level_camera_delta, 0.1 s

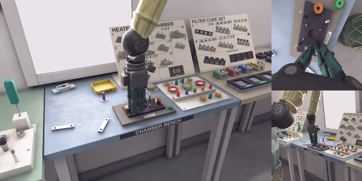R -6 392 603, -1 100 0, 37 0 -93, 19. Base. Camera 440, -1 48 88, 100 2 0

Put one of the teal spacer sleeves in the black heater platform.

R500494500500500500500 B500500500
